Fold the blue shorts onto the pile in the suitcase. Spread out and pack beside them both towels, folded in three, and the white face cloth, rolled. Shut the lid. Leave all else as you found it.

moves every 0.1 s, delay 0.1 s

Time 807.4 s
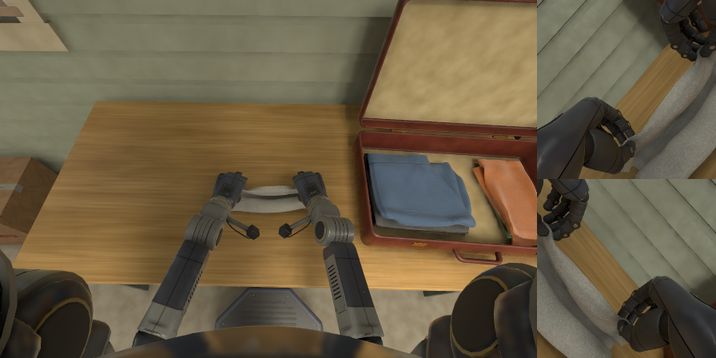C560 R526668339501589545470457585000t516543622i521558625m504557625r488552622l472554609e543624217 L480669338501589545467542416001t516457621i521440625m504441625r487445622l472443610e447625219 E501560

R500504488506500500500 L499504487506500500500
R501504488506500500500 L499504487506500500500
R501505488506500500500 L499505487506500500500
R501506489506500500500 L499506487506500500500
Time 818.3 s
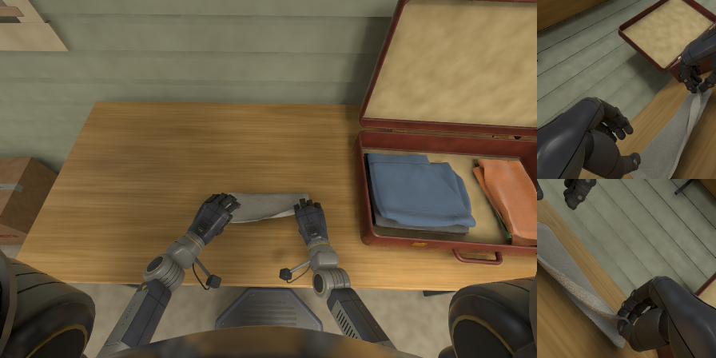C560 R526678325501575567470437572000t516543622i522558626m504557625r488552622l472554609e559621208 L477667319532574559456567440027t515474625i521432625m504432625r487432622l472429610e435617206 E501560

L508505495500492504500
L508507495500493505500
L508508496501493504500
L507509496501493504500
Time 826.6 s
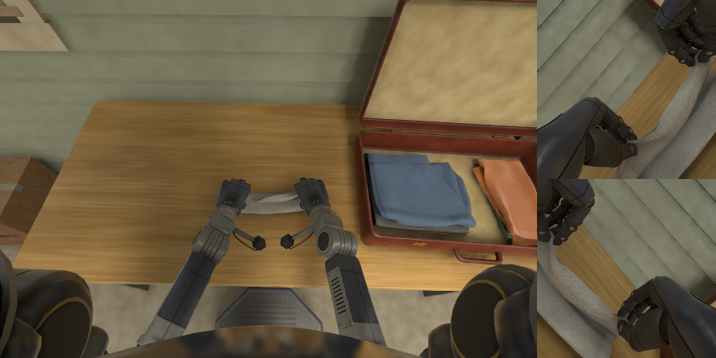C560 R527667335501589545471457585000t516543622i522558625m504556625r488552622l472554609e541622213 L484668335501588547467544416000t515462626i521447626m504449626r487453622l472451609e447624217 E501560

R500496515494500500500e493507521 L500495516492500500500
R500498516493500500500 L501497517493500500500
R500499516493500500500 L501499517493500500500
R500500516493500500500 L500500518492500500500
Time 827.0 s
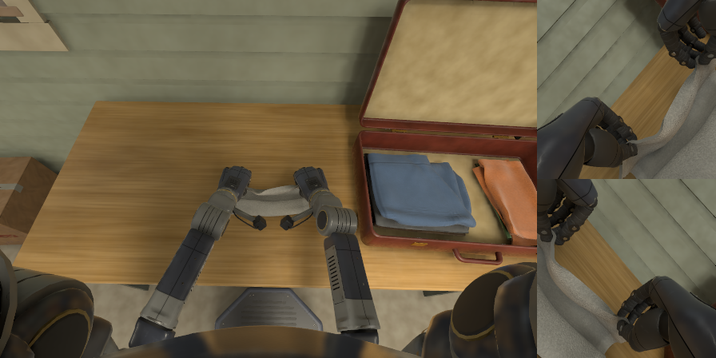C560 R527667342501594535471466590000t516542622i522558625m504556624r488552622l472554609e539626222 L484666342500593536467534412000t515462626i521447626m504449626r487453622l472451609e445628228 E501560

R500500517493500501500 L500500519492500500500
R500501518493500501500 L501500519493500500500
R500501518493500500500 L501500519493500500500
R500502517493500500500 L500501519493500500500
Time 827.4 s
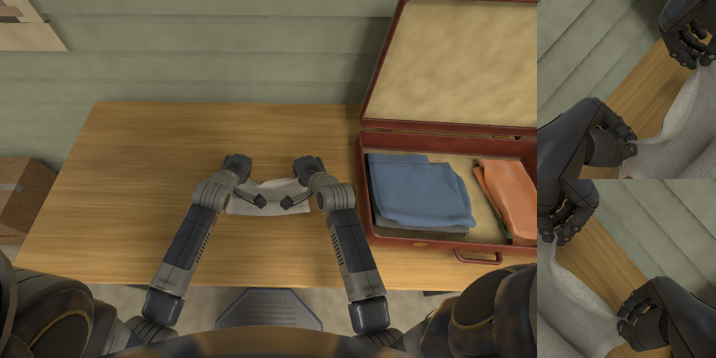C560 R526667349501597525471476593000t516542622i522558625m504556624r488552622l472554609e550630235 L484667350500597525467523408000t515462626i521447626m504449626r487453622l472451609e447630240 E501560

R500503516493500500500 L500502518493500500500
R500504516494500500500 L500503516494500500500
R499505515495500501500 L500505516495500500500
R499507514496500501500 L500508515496500500500
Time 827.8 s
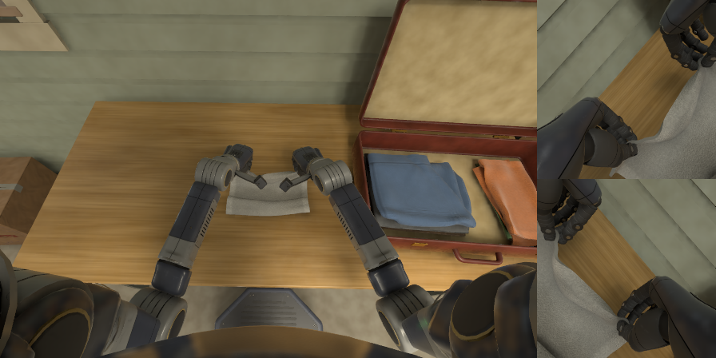C560 R527670356501599515471486595000t516542622i522558625m504556624r488552622l472554609e566629252 L484669358500599515467514407000t515461626i521447626m504449626r487453622l472451609e449630252 E501560

R500509514496500500500 L500509514496500500500
R500510513496500500500 L500510513496500500500
R500510512496500500500 L500510513496500500500
R500509511496499500500 L500509512496500500500
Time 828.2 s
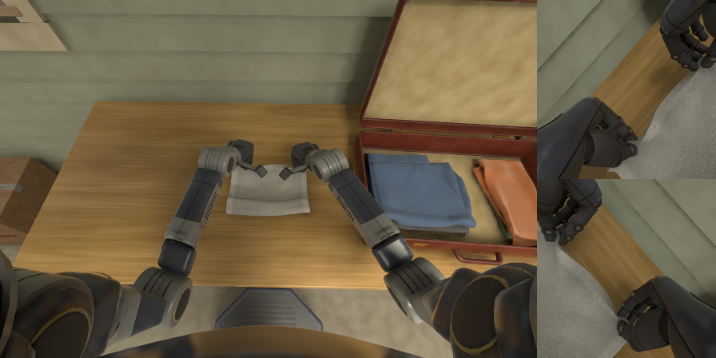C560 R527674362501600508471493595000t516542622i522558625m504556624r488552622l472554609e571626263 L484673364500600508467507406000t515461626i521447626m504449626r487453622l472451609e451629261 E501560

R500508510497500501500 L500508510497500500500
R500506508498500501500 L500507508498500500500
R500505507499500500500 L499506507
R500505506499500500500 L499506507499500500500
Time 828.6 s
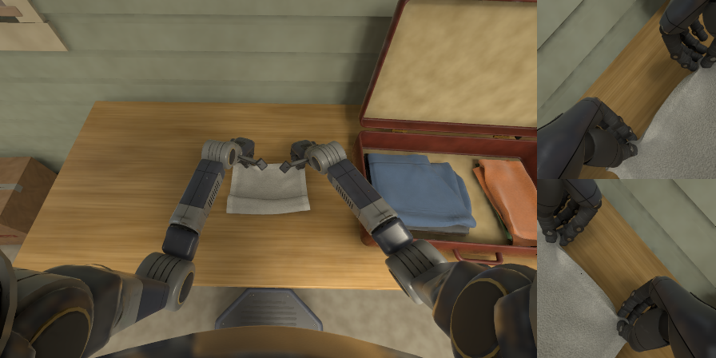C560 R527678366500600503471497596000t516542622i522558625m504556624r488552622l472554609e573623271 L484677368500600503467503406000t515461626i521447626m504449626r487453622l472451609e452628268 E501560

R500505506 L500506506
R500505505 L500505506
R500505504499500500500 L500505505
R500504503 L500504504499500500500
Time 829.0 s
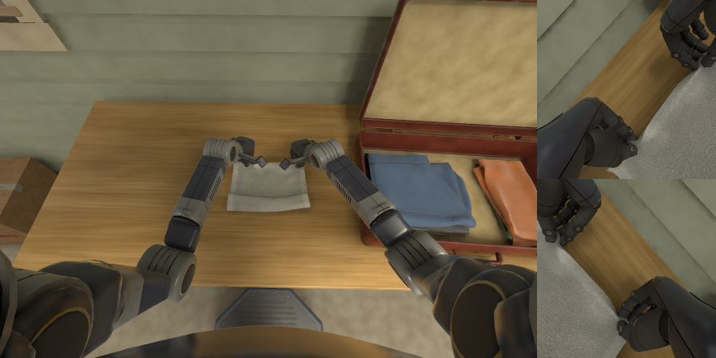C560 R527681370500600501471499596000t516542622i522558625m504556624r488552622l472554609e572621275 L484680372500600502467502406000t515461626i521447626m504449626r487453622l472451609e452626272 E501560

R500503503 L500503503
R500503503 L500503503
R500503502 L500503503
R500502502499500500500 L500503502500500500500
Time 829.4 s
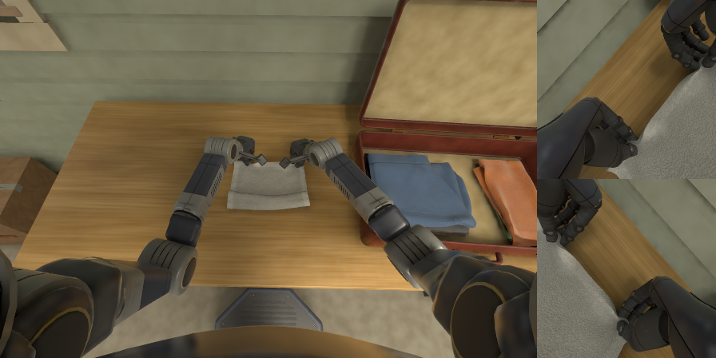C560 R527682371500600501471499596000t516542622i522558625m504556624r488552622l472554609e572621277 L484682373500600501467501406000t515461626i521447626m504449626r487453622l472451609e453625274 E501560

R500502501 L500502501
L500501500
hold
hold
hold
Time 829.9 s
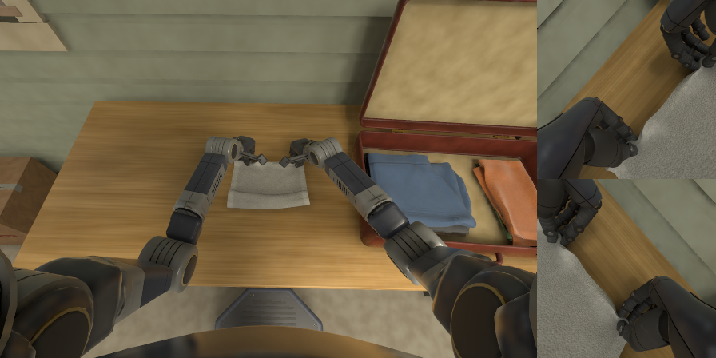C560 R527683372500600500471500596000t516542622i522558625m504556624r488552622l472554609e572620278 L484683374500600501467501406000t515461626i521447626m504449626r487453622l472451609e453625275 E501560

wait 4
Rt500507498i499493498 L500499500499500500500t502482493i499510496
Rt500501500i499497499m500501500r500504500l500504500 Lt501488496i499506498m500502499r500497500l500497500
R500499500t499492501i500503500m500506501r500508500l499509500 L500498501t501501498i500494499m500493499r500488500l499490500
Rt499491502i500504500r500508500l500507500 Lt500499499i500497500m500497500r500493500l500493500
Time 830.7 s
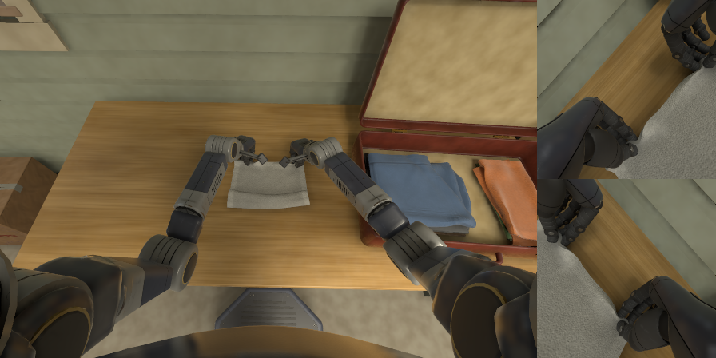C560 R527683372500600500471500596000t516541623i521558626m504556624r488553622l472555609e572620278 L485683374500600500467500406000t515462626i522448626m504449626r487452622l472450609e453625276 E501560

R499498500t500486502i500509500m500509501r500510500l500509500e502496505 Lt500508499i500490499m500488500r500489500l500487500
R499498500t500494501i500504500m500504500r500505500l501505500 L500499500t500505499i500495499m500496500r500496500l501495500
R500498501t500492500i500507500m500507500r500508500l501508500 Lt500511500i500490500m500490500r500492499l500493500
Rt500498500i500502500m500502500r500503500l500503500 L500498500t500503500i500497500m500498500r500496500
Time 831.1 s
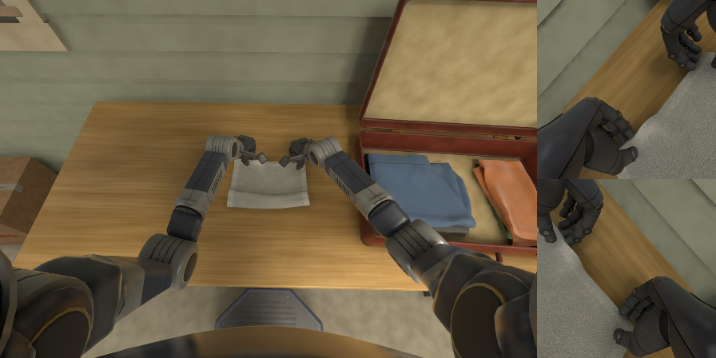C560 R527683372500600500471500596021t515529625i521565625m504565625r488565622l472566609e573619280 L485683375500600500467500406013t515467624i521439625m504439625r487440622l472437609e453624276 E501560

R500496499t500496500i500504500m500504500r500504500l500504500 L499496499t500507500i500494500m500493500r500491500l500492500
R500492499t500497500r500503500l500503500 L499492499t500503500i500497500m500497500r500495500l500495500
R500490499i500502500 L500490499t500505500i500495500m500495500r500495500l500495500
R500489499t500498500i500502500m500502500r500502500l500502500 L500490499m500497500r500497500l500497500
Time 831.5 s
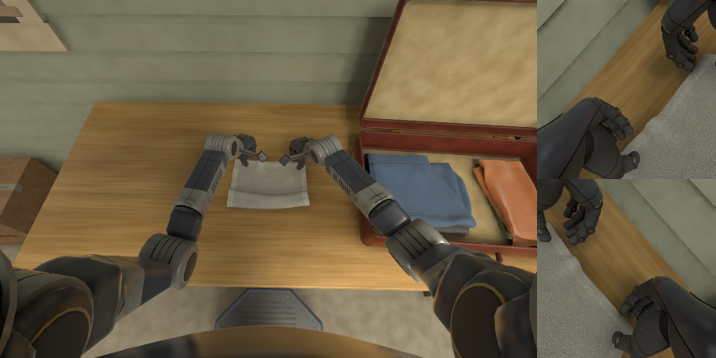C560 R527682372500600500471500596029t515525625i521569625m504569625r488569622l472571609e573619279 L484681375500600500467500406026t515473624i521433625m504433625r487432621l472431610e453625276 E501560

R499489498 L500489499t500503500l500497500
R499489499t500498500i500502500m500502500r500501500l500502500 L499489498t500503500i500498500m500498500r500498500l500497500
R499489499r500501500 L500489498m500498500r500498500
R499490498t500496500i500503500m500503500r500503500l500504500 L500490497t501504500i500496500m500496500r500496500l500496500
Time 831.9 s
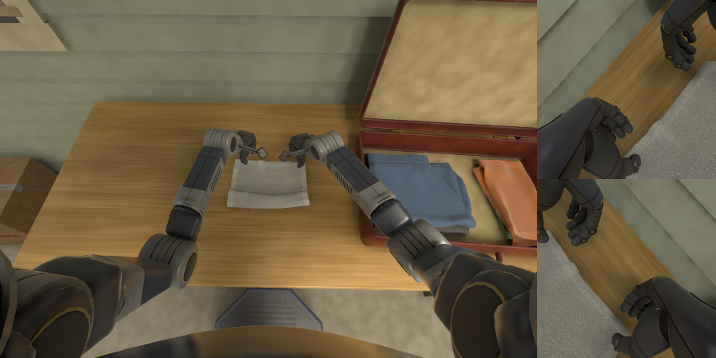C560 R527677372500600500471500596034t515523625i521571625m504571625r488572622l472574609e573619279 L484676375500600500467500406033t514477624i521429625m504429625r487429622l472426610e453625276 E501560

R498491495501500501500i500503500m500503500r500504500 L500491494501500499500m500496500
R498492491501501502500t500497500i500503500m500503500l500503500 L499492490502499498500t500504500i500496500m500496500r500496500l500497500
R498493485502501502500t500495500i500505500m500505500r500505500l500504500 L499493484502499497500t500505500i500495500m500496500r500496500l500496500
R497494479502501503500t500497500i500503500m500503500r500503500l500503500 L499493479502499497500
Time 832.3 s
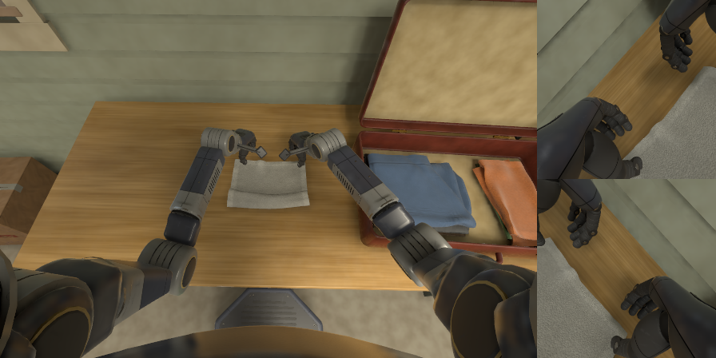C560 R526673371498600501471499596040t515520625i521574625m504574625r488575622l472577609e574620277 L484673372501600501468502405041t515481624i521426625m504425626r487425622l472423610e452626273 E501560

R497495475502501503500t500494500i500506500m500506500r500506500l500506500 L500494475501499497500t500506500i500495500m500495500r500495500l500494500
R497495473502501503500t500497500i500503500m500503500r500503500l500503500 L500495472501499497500t500503500l500496500
R497497473501501503500t501493500i500507500m501507500r500506500l500506500 L500497472502499497500t500506500i500494500m500494500r500493500l501496500
R497498475501501502500t501497500i500503500m501503500r500502500l500502500 L500499474501499497500t500503500i499497500m500497500r500497500
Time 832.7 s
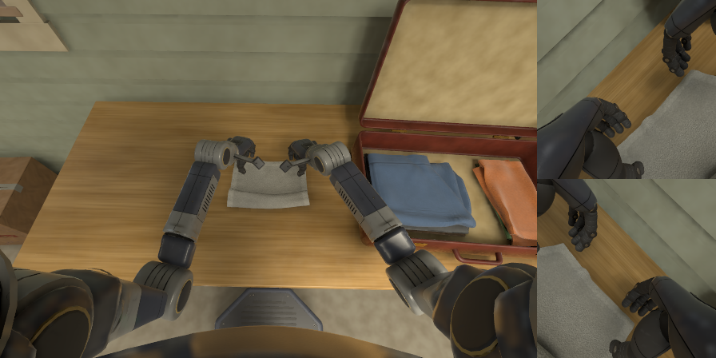C560 R524671360493600505473493596052t514514625i521580625m504581625r488581622l472583610e570627261 L484670361506600504470506405053t515487624i522419625m504419626r487419622l472416610e450630259 E501560

R497500477t500493500i500506500m500506500r500506500l500506499 L500500477t500506500i499494500m500494500r500494500l501497500
R497501478t500496500i500503500m500503500r500503500l500503500 L500501478t500503500i500497500m500497500r500497500l500497500
R497502479t500494500i500505500m500506500r500506500l500505499 L500502479500500500500t500506500i500494500m500494500r500494500l500496499
R498502480i500504500m500504500l501503499 L500502480t500503500i500497500m500497500r500497500l500496499
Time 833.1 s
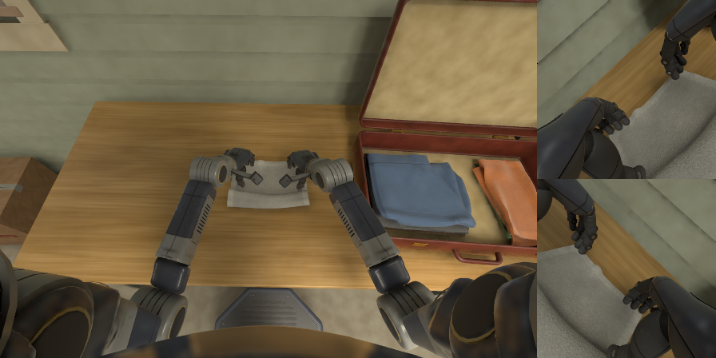C560 R523671351492599506474492596064t515508625i521586626m504586625r488586622l472589609e566629252 L485670352509600505470507405063t515492624i521414625m504414626r487413622l473412610e449631252 E501560

R498502481t500495500i500505500m500505500r500505500l501503499 L500503481t500506500i500495500m500495500r500495500l500495498
R498503483t500496500i500504500m500504500r500504500l500505498 L500503482t500503500i500497500r500497500
R498504484t500496500i500503500r500504500 L500503484t500505500i500496500m500495500r500496500l499495498
R499504485t500497500i500503500m500503500r500503500l499504499 L500503486i500497500r500497500l499495498
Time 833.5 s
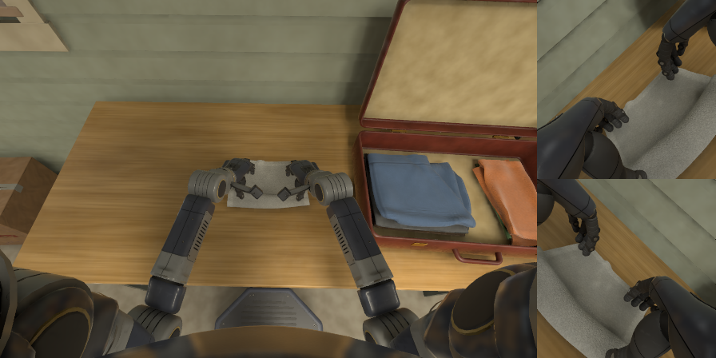C560 R522672343492599506474492596076t515502625i521592626m504592625r488593622l473593608e555630239 L485672344509599505471507405075t515498624i521408625m504408626r487408622l473409608e448630242 E501560

R499503487499500500500 L500503488t500504500i500497500m500497500r500497500l499495498
R500503489l500502499e484498489 L500503490
R500502493 L500502493
hold
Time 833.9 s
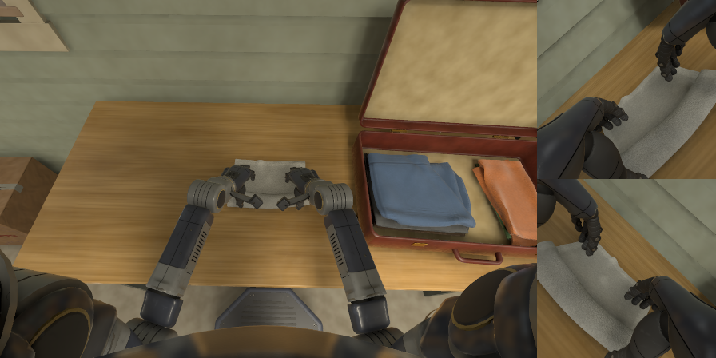C560 R522674338492600505474493596080t515499625i521594626m504595625r488595622l472596607e549630235 L485673339509599505471507405082t515502624i521405626m504405626r487404622l472405607e447630239 E501560

hold
hold
R500502499 L500502499t500499500
R500504499 L499505499t500498501
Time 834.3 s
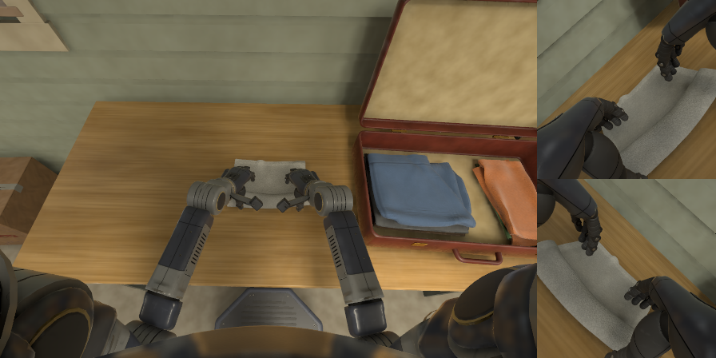C560 R522674338492600505474493596080t515499625i521594626m504595625r488595622l472596607e548630234 L485673339509600505470507405083t515502624i521405626m504405626r487404622l472405607e447630238 E501560

R500506499t500504500i499498500m500499500 L499507499t500499500
R500508499t500499500i500501500m500500499 L500508499t500499500r500501500l500499500
R500509499501500500500t500499500i500500499m500499500 L500509499t500495500i500502500m500501499
R500510499t500499500i500500499l500499500 L500510499t500499500m500501500
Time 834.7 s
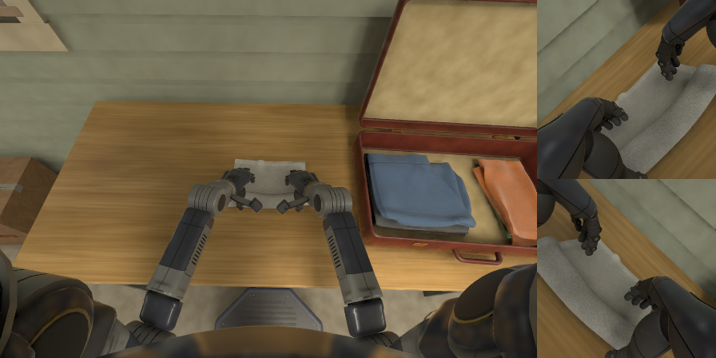C560 R522676338492600505474493596078t515501625i521594626m504594625r488595622l472596607e548630234 L484676339509600505470507405081t515501624i521405626m504405626r487404622l472405607e447630238 E501560

R500510499i500499500 L500510499t500496500i500502500m500501500
R500510499 L500509499t500501500m500501500r500501500l500501500
R500509499l500501500 L500509500
R500508499t500499500r500499500 L500508500501500500500m500501500
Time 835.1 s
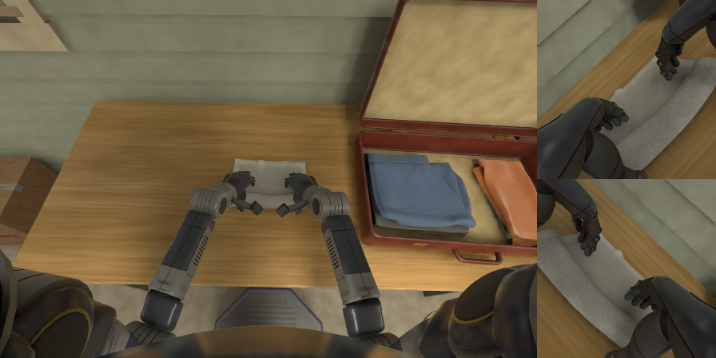C560 R521681338492600505474493596079t515500625i521594625m504594625r488595622l473595607e547630234 L484681339509600505470507405076t515497625i521407625m504406625r487405622l472405607e447630238 E501560

R500507499t500500499l500498501 L500507499
R500505499l500499500 L500506498
Rt500501500
Rl500501500
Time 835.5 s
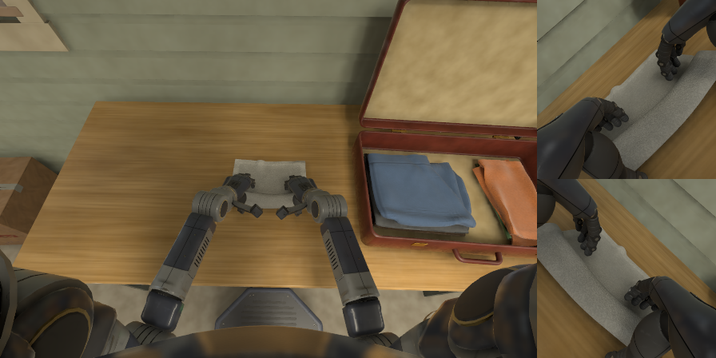C560 R521684338492600505474493596079t515500624i521593625m504594625r488594622l472594607e548630234 L484684339509599506470508405077t515499625i521407625m504407625r487406622l472405607e447630238 E501560

R500500499i500499500m500499500r500499500 Lr500501500l500501501
Rt500501500 Lt500495500i500502500m500502500
R500500498m499500500r500498500 Lt500498500r500502500
Rt500505500i500498500m500499500l500498501 Lt500497500i500502500
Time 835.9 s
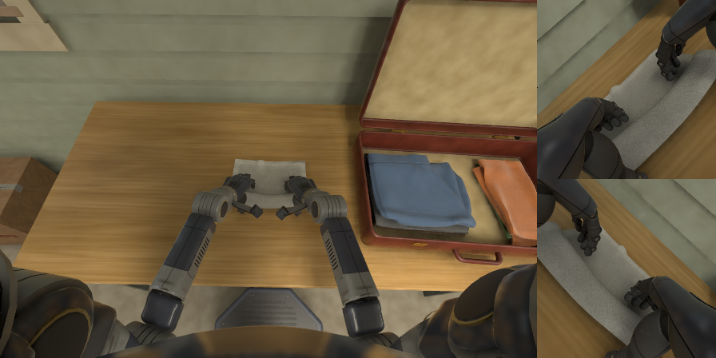C560 R521685338492600505474493596077t515501624i521593625m504593625r488593622l472595607e548630234 L484684339509599506470508405076t515498625i521408625m504407625r487406622l472406607e447630238 E501560

Rt500502500i500497500m500497500r500498500l500497501 L500500498i500502500m500502500r500503500l500502501
R501500498t500504500m500498500 Lt500496500i500502500m500501500
Rt500502500i500497500m500497500r500497500l500498501 L500500498t500498500i500503500m500503500r500503500l500503501
R500500498t500504500m500499500 L500500498t500497500m500501500
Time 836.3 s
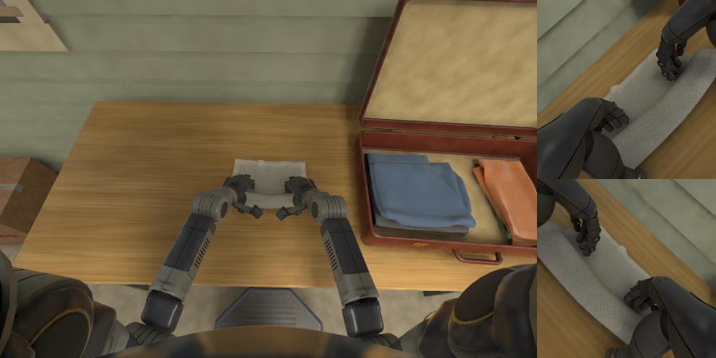C560 R522685337492600505474493596072t515504624i521590625m504591625r488591622l472592608e547629233 L484685338509599506470508405070t515495625i521410625m504410625r487409622l472408608e447630238 E501560

R500500498t500508500i500495500m500497500r500497500l500497501 L500500498t500499500i500503500m500503500r500503500l500502501
R500500497t500501500i500499500m500499500r500495500l500496501 L500500498t500497500i500501500m500501500
Rt500505500i500496500m500497500r500493500l500494500 L500500497t500492500i500504500m500503500r500504500l500503500
R500500497t500499500i500498500m500497500r500498500l500499500 Lt501500500i500501500m500501500l500503500
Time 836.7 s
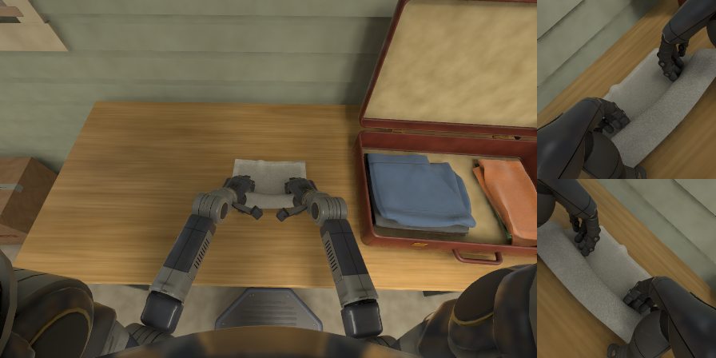C560 R522685337492600505474493596063t515510624i521586625m504589625r488587622l472589609e546629233 L484685338509599506470508405065t515493625i521413625m504412625r487412622l472410609e447630237 E501560

R500500497t500503500m500499500r500497500l500497500 L501499498t500496500i500504500m500503500r500504500l500503500
R500500497t500508500i500496500m500498500r500497500l500497500 L501499497t500500499m500503500l500497499
R500500497t500510499i500495500m500498500 L500500497t500498500i500501500m500501500r500504500l499501498
R500500497t501513499i500493500m500496500r500497500l500498500 L500500497t500493500i500504500m500502500r500505500l499502498
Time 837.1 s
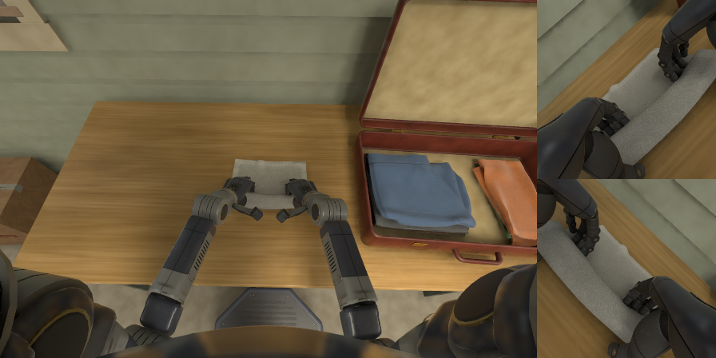C560 R522685336492600505474493596058t515512624i521584625m504587625r488582622l472584609e545629232 L485685337509599506470508405057t515488624i521417625m504415625r487417622l473417611e447630236 E501560

R500499497501500500500t500508499i500494500m500495500r500496500l500496500 L500499497t500496500i500505500m500505500l499499499
R500499497t500510498i500492499m500493499r500495500l500495500 L500499497501500500500l500501499
R500500497501500500500t500509498i500492499m500493499r500494500l500494500 L500500497t500498500i500504500m500505500r500503500l500504500
R500500497502500500500t500506499m500494499r500495500l500495500 L500500497501500500500t500501500i500501500m500502500r500503500
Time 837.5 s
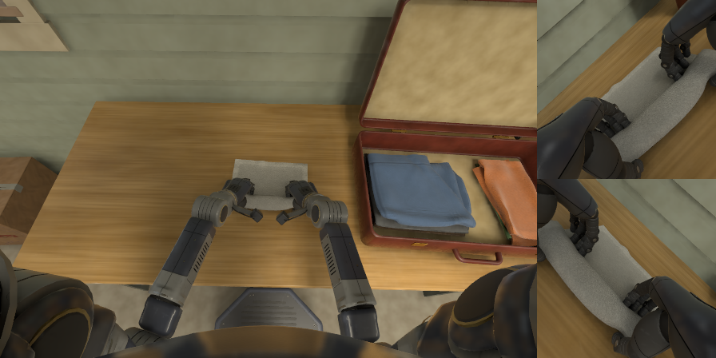C560 R521685335492599506474492596034t516527623i521574625m504579625r488577622l472578609e543628230 L484685336509599506470509405048t515484624i521422625m504420625r487422622l472419609e446630235 E501560

R500499497m500496500r500495500l500495500 L500499497501500500500t500496500i500503500r500505500l500505500
R500499497t500499501r500496500l500496500 L500499497501500500500t500498500i500503500m500503500r500502500l500502500
R500500496501500500500t500498501m500498500r500496500l500496500 L500500497501500500500i500502500m500501500r500504500l500503500
Rt500498501 L500500497501500500500t500493499i500504499m500503499r500504500l500504500
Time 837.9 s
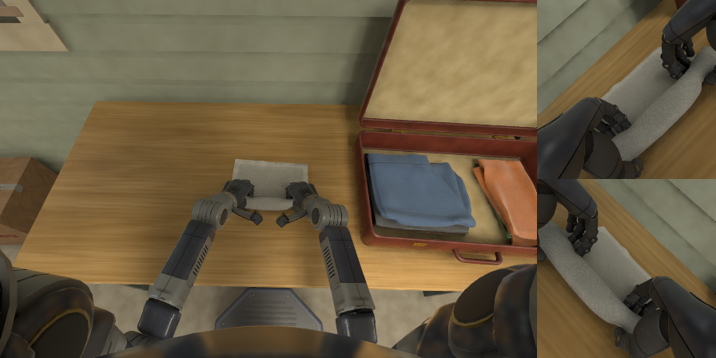C560 R521685334492599508474490596026t516531622i521570624m504575625r488571622l472573609e542628229 L484685335509599507470510405043t515481624i521425625m504422625r487426622l472424609e446629234 E501560

R500499497i500499500m500498500r500498500l500498500 L500500497501500500500t501487498i500507499m500504499
R500499497501500500500t500503499i500497500m500498500 L500500497t501486497i500508499m500505499r500502500l500503500
R500500497t500505499i500496500m500497500r500499500l500499500 L500499497501500500500t501490498i500507499m500505500r500503500l500503500
Rt500508498i500495499m500497500r500499500l500499500 Lt500493499i500505499m500505500r500504500l500504500
